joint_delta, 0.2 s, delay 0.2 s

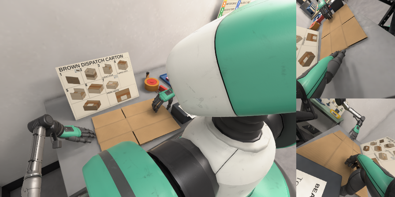R joints 20 38 -11 82 87 -84 -81, 456 -253 23, 2 19 -98, 12 97 19, 76, tips 15 1 125, 21 92 125, 4 92 125, -12 92 122, -28 93 108. L joints 32 38 -26 82 67 -84 -68, 483 264 11, -2 20 -98, -13 97 20, 30, tips 55 -104 74, 27 -143 97, 5 -154 101, -17 -145 98, -40 -121 88. Torso joints 282. Base. Camera -12 229 692, 59 -46 -66, -57 -82 7

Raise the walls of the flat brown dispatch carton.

R502489492506494507510488t500502499i500500499m500500500r500500500 L501499500499500499499501t500500501i500500500m499500500r500500500l499498497
